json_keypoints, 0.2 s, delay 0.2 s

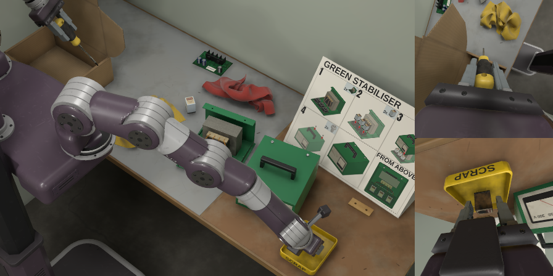R 357 -663 862, 50 -2 -87, 4 100 0, 54. L 377 253 1100, 29 -41 -87, -95 -22 -21, 33. Base. Camera -496 -1006 2313, 51 41 -76, 63 -78 0
{"right": {"points": [297.1, -660.4, 965.8, 355.2, -699.9, 861.8, 358.4, -625.9, 861.8]}, "left": {"points": [342.9, 302.6, 1203.5, 352.3, 247.5, 1094.0, 402.7, 259.4, 1105.1]}, "base": [0.0, 0.0, 0.000]}

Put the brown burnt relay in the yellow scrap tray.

{"right": {"points": [288.7, -657.7, 985.2, 346.6, -697.6, 881.2, 349.2, -623.5, 880.6]}, "left": {"points": [342.8, 303.3, 1203.5, 367.9, 251.6, 1097.6, 386.9, 256.1, 1101.8]}}
